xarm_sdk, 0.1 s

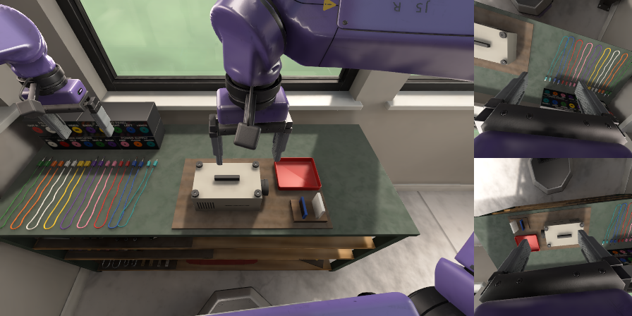R 355 -51 445, 0 0 -100, 2 100 0, 94. L 517 324 384, 0 0 -100, 2 100 0, 94. Base. Head -6 52. Camera 125 -7 727, 62 -6 -78, -10 -100 0
right.set_servo_cartesian([355.3, -50.5, 445.2, 180.0, 0.0, 178.7])
right.set_gripper_position(850)
left.set_servo_cartesian([517.0, 323.7, 383.8, -180.0, 0.0, 178.7])
left.set_gripper_position(850)
base.move(0.0, 0.0, 0.0)
head.move(-5.7, 51.5)

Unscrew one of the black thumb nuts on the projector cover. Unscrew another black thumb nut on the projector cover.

right.set_servo_cartesian([364.8, -57.4, 418.1, 180.0, 0.0, 168.2])
right.set_gripper_position(760)
left.set_servo_cartesian([523.1, 303.1, 365.6, -180.0, 0.0, 168.2])
left.set_gripper_position(778)
